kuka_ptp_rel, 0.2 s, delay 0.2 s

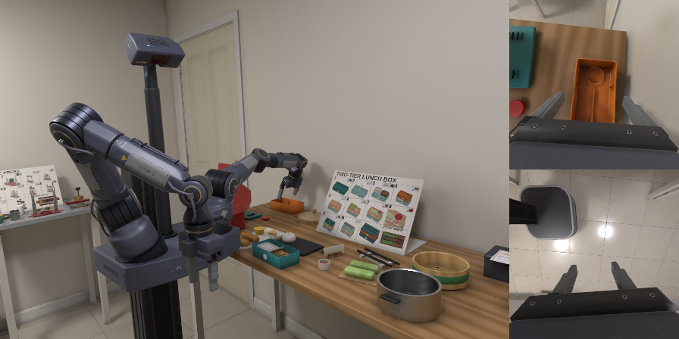R joints 16 32 32 107 -43 59 -54, 438 -172 160, 0 0 -100, 100 7 0, 64. L joints -70 -63 -125 24 -76 80 88, -147 840 91, -45 5 -89, 10 99 0, 110. Torso joints 590. Base. Camera 1112 -637 559, -71 69 -16, 70 71 -5

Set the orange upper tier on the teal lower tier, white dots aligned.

L: PTP_REL {A1 -0.43, A2 -1.51, A3 -0.22, A4 -0.66, A5 -0.42, A6 -1.05, A7 0.31}
L: GRIP(110.0)
